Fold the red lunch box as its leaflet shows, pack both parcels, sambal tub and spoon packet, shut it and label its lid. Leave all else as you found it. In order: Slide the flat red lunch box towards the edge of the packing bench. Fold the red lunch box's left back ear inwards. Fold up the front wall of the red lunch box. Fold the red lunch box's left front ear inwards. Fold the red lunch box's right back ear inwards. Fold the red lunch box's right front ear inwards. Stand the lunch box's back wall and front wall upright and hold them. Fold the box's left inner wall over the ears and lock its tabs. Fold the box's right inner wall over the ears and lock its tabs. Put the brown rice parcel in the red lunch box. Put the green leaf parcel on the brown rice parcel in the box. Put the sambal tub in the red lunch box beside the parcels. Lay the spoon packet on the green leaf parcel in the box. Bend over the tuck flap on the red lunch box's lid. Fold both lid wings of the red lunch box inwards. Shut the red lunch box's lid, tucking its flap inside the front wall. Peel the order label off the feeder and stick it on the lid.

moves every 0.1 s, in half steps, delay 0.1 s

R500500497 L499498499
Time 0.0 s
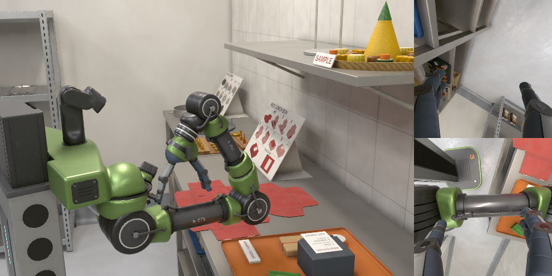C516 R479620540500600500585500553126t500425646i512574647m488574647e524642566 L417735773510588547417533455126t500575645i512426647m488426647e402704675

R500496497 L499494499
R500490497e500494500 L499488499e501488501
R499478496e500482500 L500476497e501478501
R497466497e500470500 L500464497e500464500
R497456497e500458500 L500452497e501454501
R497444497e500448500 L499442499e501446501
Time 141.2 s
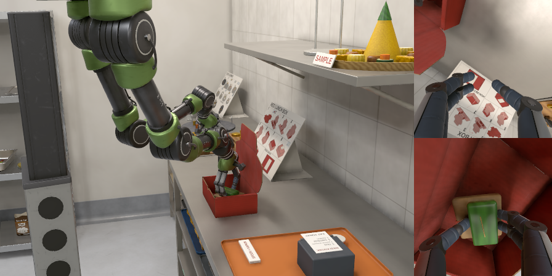C516 R515670662500600500432500427043t500470645i512531646m488531647e469595572 L512638722553585509440529575030t500524645i512477647m488477646e430605647

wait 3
R500498497
hold
hold
R500498497t500505499i500496499m500495499
Rt500499500i500499500m500499500
Rt500498500i500502500m500502500
Rt500498500i500503500m500503500
Rt500497500i500504500m500505500
Rt500495500i500505500m500505500
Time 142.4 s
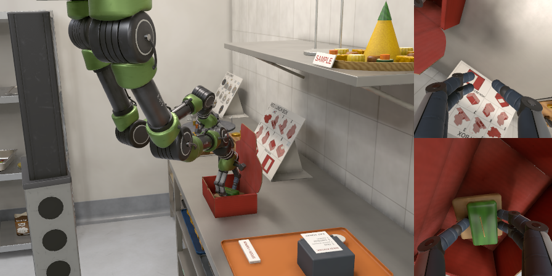C516 R515670662500600500432500427048t500468645i512533646m488533647e469594572 L512638722553585509440529575030t500524645i512477647m488477646e430605647

Ri500503500m500503500
hold
Rt500498500
hold
R499492496
R499482496
R499464496
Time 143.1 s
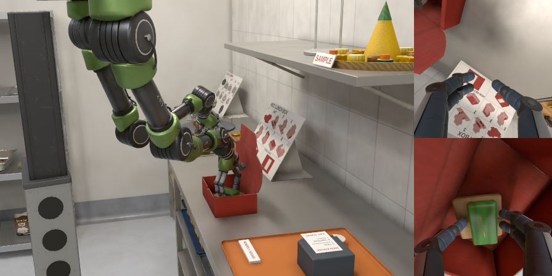C516 R515669662500600500432500426056t500463645i512536646m488536647e469595572 L512638722553585509440529575030t500524645i512477647m488477646e430605647

R499442499
R499432499
R499438499
R499458496
R499478496
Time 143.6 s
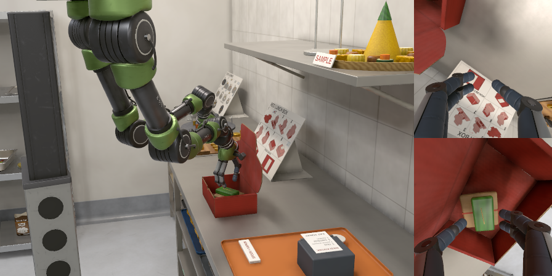C516 R515658662500600500432500427056t500463645i512536646m488536647e468596570 L512638722553585509440529575030t500524645i512477647m488477646e430605647

hold
hold
hold
R496496481496502498500t500495500i500505500m500505500
R495494459493506498500
R490490422487510498500
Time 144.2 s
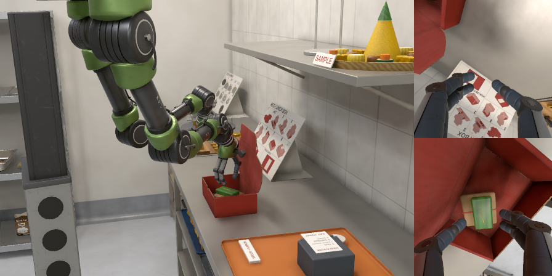C516 R515657661500600499432499427060t500461645i512538646m488538647e468596569 L512638722553585509440529575030t500524645i512477647m488477646e430605647

R489484388483516497500
R487480362480522499500
R488474348480528499500
R493474343480534502500
R502474340481538504500
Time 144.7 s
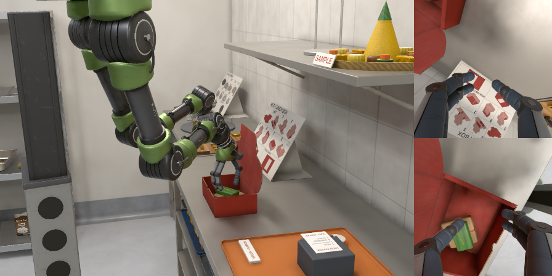C516 R513653637500599488422492438065t500458645i512541646m488541647e463604556 L511638722553585509440529575030t500524645i512477647m488477646e430605647

R520478342486542505500
R541486347488546505500
R572498363488546505500
R601508382490542504500
R627516407490532501500
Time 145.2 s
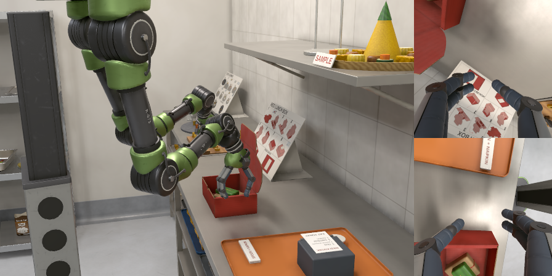C516 R520650606492598480408485464065t500458645i512541646m488541647e460608541 L511638722553584509440529575030t500524645i512477647m488477646e430605647

R642522426489524497500
R651522442489518491500
R653522451489516488500
R655520452491518487500
R653518448494520484500
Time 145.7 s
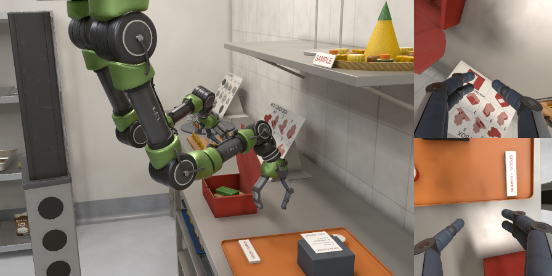C516 R550655593491596475403486482065t500458645i512541646m488541647e471605545 L512638722553585509440529575030t500524645i512477647m488477646e430605647

R651518442496524484500
R647516435499526484500
R641514429502528485500
R630512426502528485500
R603508435503522486500
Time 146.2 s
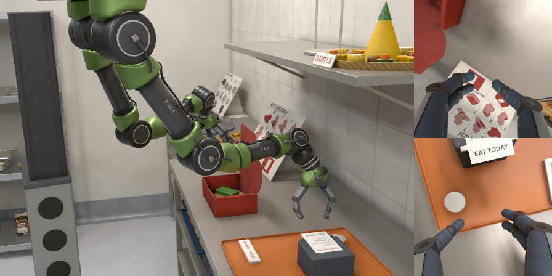C516 R580659580495596474400494500066t500458645i512541646m488541647e490597549 L512638722553585509440529575030t500524645i512477647m488477646e430605647

R573504449502516490500
R539502469
R518500484
R503498494500502497500
R500498497
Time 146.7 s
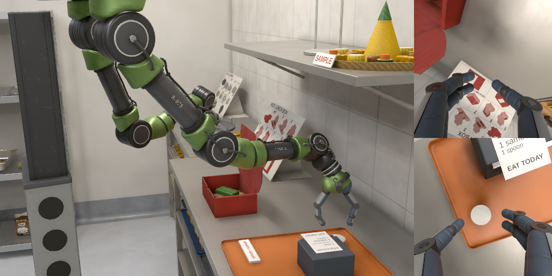C516 R593660572497597476400499509066t500458645i512541646m488541647e500591549 L512638721553585509440529575030t500524645i512477647m488477646e430605647

R499498499
hold
R499502499
R499508499
R500522497
R503536494
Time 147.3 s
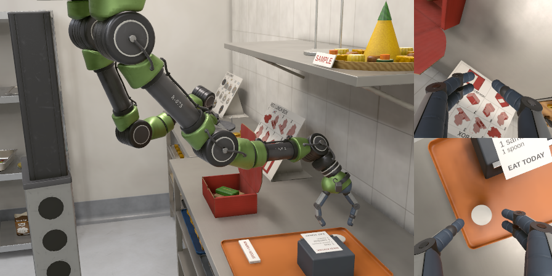C516 R593661572498597476400500510066t500458645i512541646m488541647e500591549 L512638722553585509440529575030t500524645i512477647m488477646e430605647

R503546494
R502550496
R500548497
R499542496
R499532499
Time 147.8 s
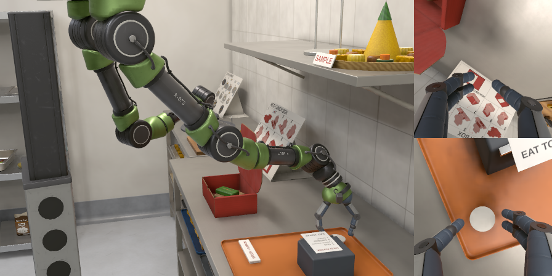C516 R594670572497597475400500509066t500458645i512541646m488541647e504587551 L512638722553585509440529575030t500524645i512477647m488477646e430605647

R497524497
R497514500
hold
hold
hold
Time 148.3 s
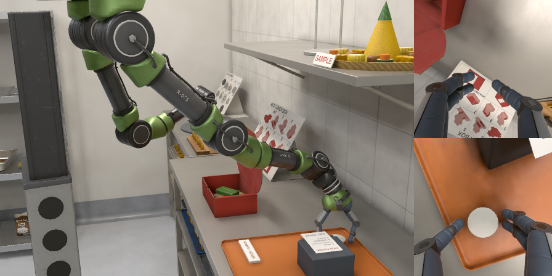C516 R594675572498597475400500509066t500458645i512541646m488541646e507584552 L512638722553585509440529575030t500524645i512477647m488477646e430605647

hold
Rt500505500i500496500m500496500
Ri500495500m500495500
Rt500505500
R497500497t500505500i500495500
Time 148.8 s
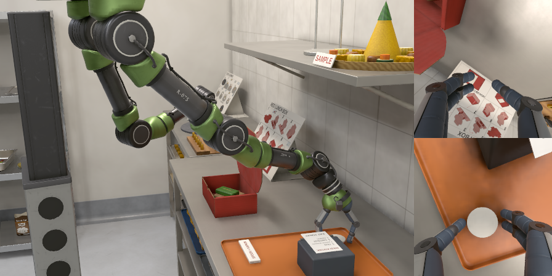C516 R594675572497597476400499509060t500462645i512538646m488540646e507584552 L512638722553585509440529575030t500524645i512477647m488477646e430605647

Rt500505500i500495500m500495500
Rt500505500i500495500
Rt500505500i500495500m500500501
Rt500504500i500495500
Rt500500501i500500501
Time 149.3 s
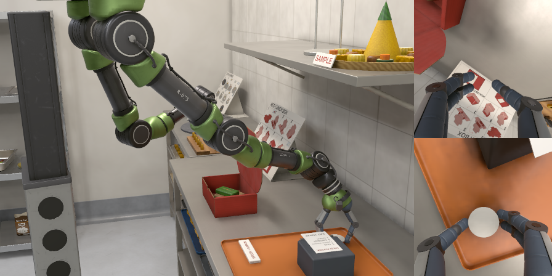C516 R594675572497597476400499509050t500468645i512532646m488539646e507584552 L511638722553585509440529575030t500524645i512477647m488477646e430605647

Rt500503500i500497500m500496500
Rt500507499i500494499m500493500
Rt500510497i500492498m500491499
Rt500508498m500491499
R497494497t500509498i500489498m500492500
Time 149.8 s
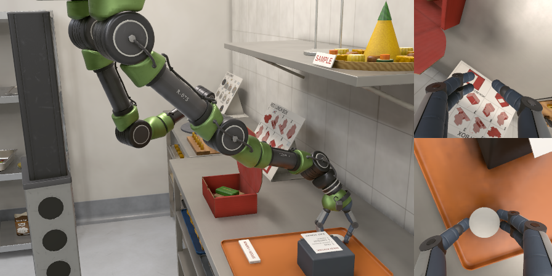C516 R594675572497597476400499509044t500471645i512532647m488535646e507584552 L511638722553585509440529575030t500524645i512477647m488477646e430605647

R497484497i500487497
R497468497m500497500
R493454501t500508499
R467438520497504497500i500488498m500497500
R436430543496510493500
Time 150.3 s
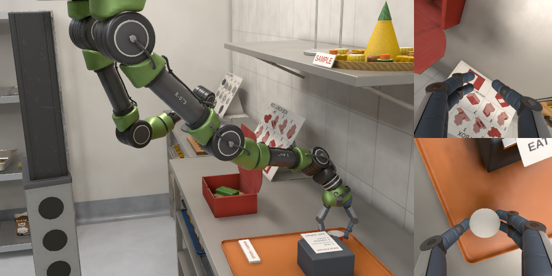C516 R593670572498597476400500510041t500472645i512530646m488531646e504587551 L512638722553585509440529575030t500524645i512477647m488477646e430605647

R406428557496514493500
R384432561498514491500
R366442556502514493500
R356454551506512495500
R348466548510510496500
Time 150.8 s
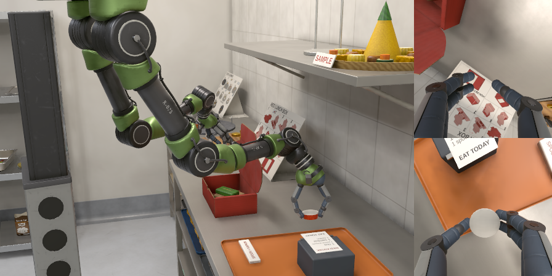C516 R573657583501597475402506518040t500472645i512530647m488531646e487598550 L512638722553585509440529575030t500524645i512477647m488477646e430605647

R347476549511508500500
R348478559508504503500
R353478571505504506500
R361472585501504507500
R367470595497504508500
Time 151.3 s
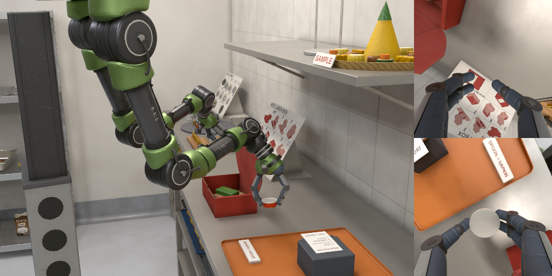C516 R542651596501598481403505523040t500472645i512529647m488531646e469606546 L511638721553585509440529575030t500524645i512477647m488477646e430605647

R380468609493506507500
R391472620491508505500
R409484631493510504500
R428500634494510503500
R453524628498508504500
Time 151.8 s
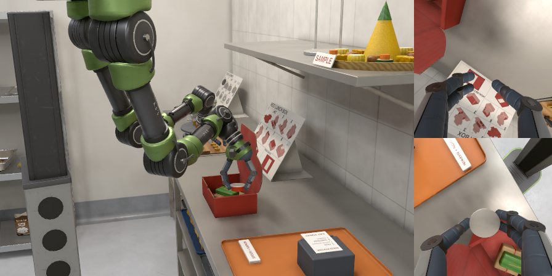C516 R520646619496597476404503527040t500472645i512529647m488531646e466602558 L512638722553585509440529575030t500524645i512477647m488477646e430605647

R474542614501508504500
R491544585504506504500
R496536555504504504500
R499522528
hold
